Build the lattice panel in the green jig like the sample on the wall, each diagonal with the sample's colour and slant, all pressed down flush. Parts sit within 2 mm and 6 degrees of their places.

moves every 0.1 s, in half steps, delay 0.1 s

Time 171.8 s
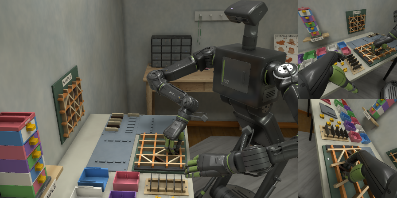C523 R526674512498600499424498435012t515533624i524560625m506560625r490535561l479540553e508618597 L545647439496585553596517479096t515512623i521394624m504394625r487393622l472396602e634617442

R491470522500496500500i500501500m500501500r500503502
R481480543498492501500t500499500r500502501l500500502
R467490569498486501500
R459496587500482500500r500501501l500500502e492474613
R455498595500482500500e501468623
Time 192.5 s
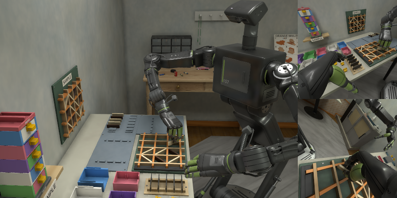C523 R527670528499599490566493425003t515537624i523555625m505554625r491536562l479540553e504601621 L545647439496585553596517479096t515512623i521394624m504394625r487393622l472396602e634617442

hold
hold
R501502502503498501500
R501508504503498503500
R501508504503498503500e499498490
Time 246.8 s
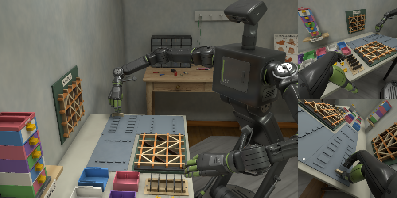C523 R452672620499600492490492401015t515531624i524562625m507562625r490540566l479539559e521600659 L545647440497585553596517479096t515512623i521394624m504394625r487393622l472396602e634617443

hold
hold
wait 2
R502496499
R501496497
hold
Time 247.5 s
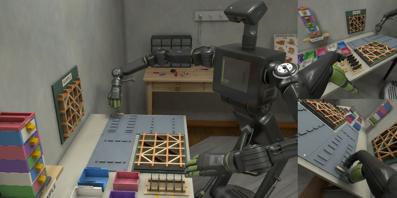C523 R451673621499600492491492401015t515531624i524562625m507562625r490540566l479539559e520601658 L545647440497585553596517479096t515512623i521394624m504394625r487393622l472396602e634617443

hold
hold
R504506501
R504516501501498502500
R502520499
R502518499
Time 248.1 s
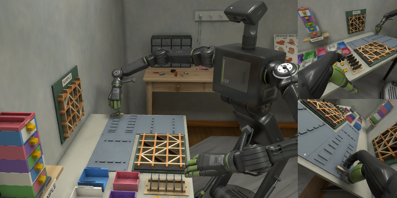C523 R451675621498600492492492401015t515531624i524562625m507562625r490540566l479539559e520602657 L545647440496585553596517479096t515512623i521394624m504394625r487393622l472396602e634617443

R503512501
R503506501
hold
hold
hold
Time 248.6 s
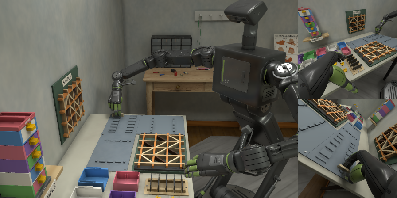C523 R451678621498600492492492401015t515531624i524562625m507562625r490540566l479539559e519604656 L545647440496585553596517479096t515512623i521394624m504394625r487393622l472396602e634617443

Rt500504500i500495500m499495500
hold
Rt500504500i500495500m500495500
Rt500504500i499494500m500495500
Rt500504500m500495500
Rt500503499i499498499m500498499
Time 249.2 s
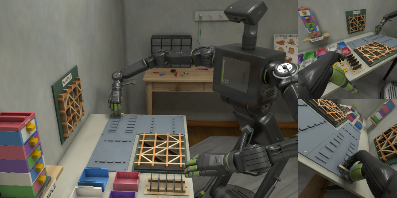C523 R451678621498600492492492401006t515535624i524556626m506556626r490540566l479539559e519604656 L545647440496585553596517479096t515512623i521394624m504394625r487393622l472396602e634617443

Rt501510496i499496497m500496497r500500498l500500499
Rt502516494i499493497m499494496r500500497l501500497
R502498499t502517494i498492497m499493496r500500497
Rm499492496r500500497l501501497
Rr500500497
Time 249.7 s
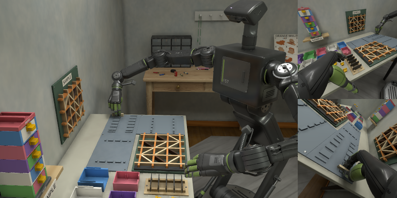C523 R451678621498600492492492401003t515537624i524555625m506555625r490540563l479539556e519604656 L545647440496585553596517479096t515512623i521394624m504394625r487393622l472396602e634617443

Ri499491497r500500497l500500498
Rr500500497l500500498
Rr500498500
hold
hold
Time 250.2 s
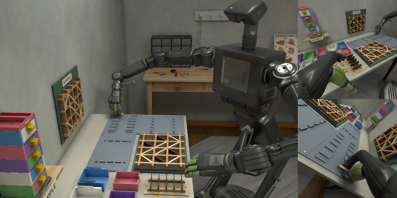C523 R451678621498600492492492401003t515537624i525555626m506555625r490538561l479540553e519604656 L545647440496585553596517479096t515512623i521394624m504394625r487393622l472396602e634617443

Rr500498501
hold
Rr500498501
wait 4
R502488499
R502478499
R503466501
R506460498
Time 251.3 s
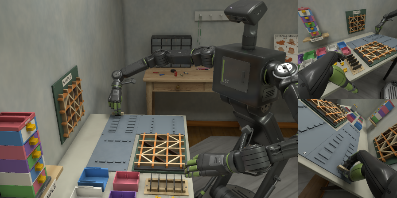C523 R451676621498600492492492401003t515537624i525555626m506555625r491536562l479540553e519603656 L545647440497585553596517479096t515512623i521394624m504394625r487393622l472396602e634617443

R514460480500494500500
R528468458500488500500
R542480434501482502500
R555490417499476503500
R561496410499474503500e497492499
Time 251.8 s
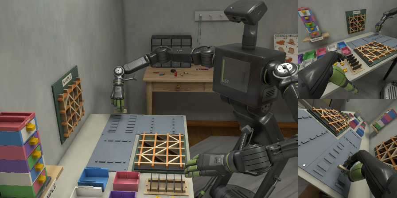C523 R458668610498600493503493400003t515537624i524555626m506555625r491536562l479540553e522599660 L545647440497585553596517479096t515512623i521394624m504394625r487393622l472396602e634617443

R561498410499474503500e490494491
R559496409499472503500e485500482
R561498410499472503500e484506478
R561498410499474503500e480502473
R560498411499474503500
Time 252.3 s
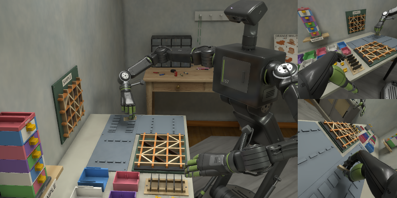C523 R474668585497600492528493404003t515537624i524555626m506555625r491536562l479540553e520598658 L545647440496585553596517479096t515512623i521394624m504394625r487393622l472396602e634617443

R559496409499472503500
R559496409499472503500
R560498411499474503500
R558498413499474503500e471504442
R553498422499476503500e473500442
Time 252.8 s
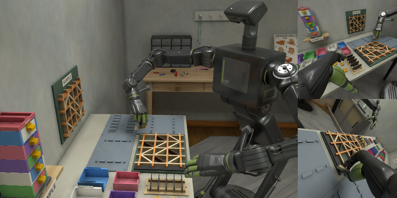C523 R490668560497600491552493415003t515537624i524555626m506555625r491536562l479540553e513600647 L545647440496585553596517479096t515512623i521394624m504394625r487393622l472396602e634617442

R545500435499482503500
R533506456498488501500
R520510474498492501500
R509508488
R503502497500498500500
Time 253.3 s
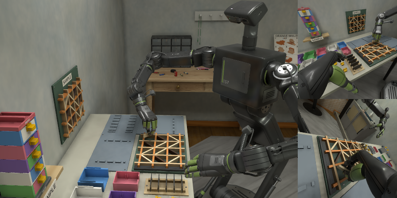C523 R499670546497599490563494422003t515537624i524555626m506555625r491536562l479540553e508602635 L545647440496585553596517479096t515512623i521394624m504394625r487393622l472396602e634617442

R501498502
hold
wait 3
R501498504
hold
hold
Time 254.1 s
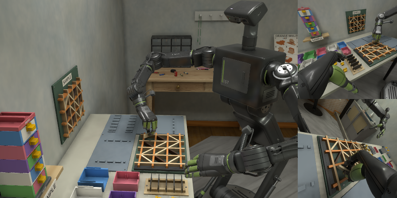C523 R499670546497599490563494423003t515537624i524555626m506555625r491536562l479540553e508602635 L545647440496585553596517479096t515512623i521394624m504394625r487393622l472396602e634617442

hold
R500500500
R501506497502502499500
R501508497506502500500
R502508499
hold
R504502505
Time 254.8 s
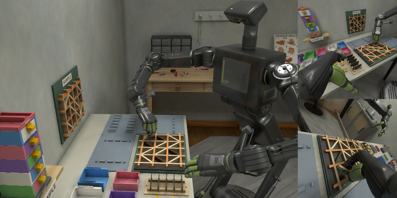C523 R498672546497600493563496422003t515537624i524555626m506555625r491536562l479540553e507602633 L545647440496585553596517479096t515512623i521394624m504394625r487393622l472396602e634617442

R506500506
R504500505501500497500
R501502502
R500506500503500497500
R499508498504500494500
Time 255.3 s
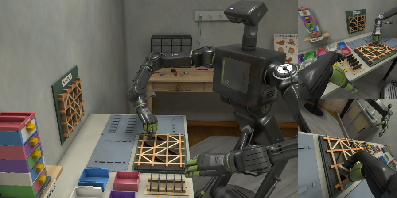C523 R499673546498600493563496422003t515537624i524555626m506555625r491536562l479540553e507603633 L545647440496585553596517479096t515512623i521394624m504394625r487393622l472396602e634617442

R499508498504500494500
R500508500503500497500
R501510502503500497500
R501510502
R500508500
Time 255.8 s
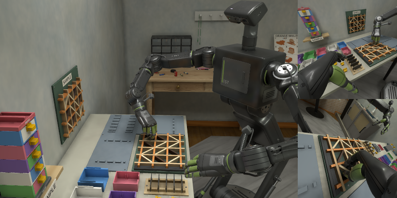C523 R499676546503600497562496422003t515537624i524555626m506555625r491536562l479540553e507604630 L545647440496585553596517479096t515512623i521394624m504394625r487393622l472396602e634617442

R500504500
hold
Rm500494497r500499501
hold
Rt501512496i498494498m500496498
Rt500504499i499498499m500498499
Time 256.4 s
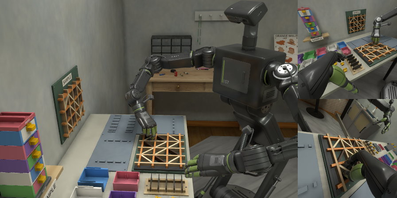C523 R499677546503600497562496422003t515537624i525554626m506555625r491535563l479540553e507605629 L545647440496585553596517479096t515512623i521394624m504394625r487393622l472396602e634617442

R501498502t500499500i500501500m500501500r500501499
R501496502t500497500i500503500m499503500
R503494501t500495500i500505500m499505500
R503486501
R500478500t500499500
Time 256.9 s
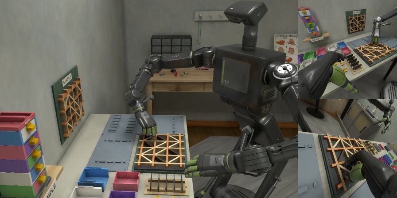C523 R499677546503600497562496422008t515534624i524557626m506557625r491535562l479540553e507605630 L545647440496585553596517479096t515512623i521394624m504394625r487393622l472396602e634617442

R501470502i500502500m500502500
R503464503i500502500r500502502l500499502e499480504
R511458507m501501500r500503502l500499504e499472509
R517452513t500499500r500502501e503474520
R528436520r500502501l500500503
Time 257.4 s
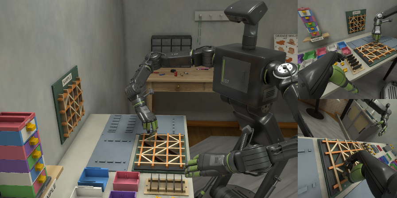C523 R499668546503600497562496422015t515532624i524562626m506562625r491537564l479539555e507600632 L545647440496585553596517479096t515512623i521394624m504394625r487393622l472396602e634617443

R534418524
R536422523l500500502
R530434519r499501501
R520454514
R512472509
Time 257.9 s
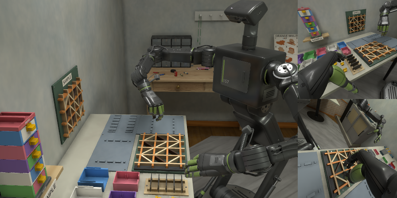C523 R508650552503600497562496422016t515531624i524562626m506562625r490539565l479539559e510593641 L545647440496585553596517479096t515512623i521394624m504394625r487393622l472396602e634617443

R506486504r500501501
hold
R503498501
hold
hold
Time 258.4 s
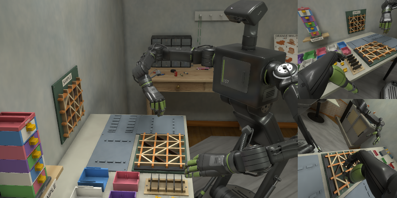C523 R509646553503600497562496422016t515531624i524562626m506562625r490540566l479539559e510592643 L545647440496585553596517479096t515512623i521394624m504394625r487393622l472396602e634617443

hold
hold
hold
hold
hold
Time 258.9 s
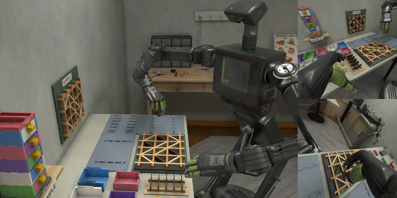C523 R509646553503600497562496422016t515531624i524562626m506562625r490540566l479539559e510592643 L545647440496585553596517479096t515512623i521394624m504394625r487393622l472396602e634617443

done
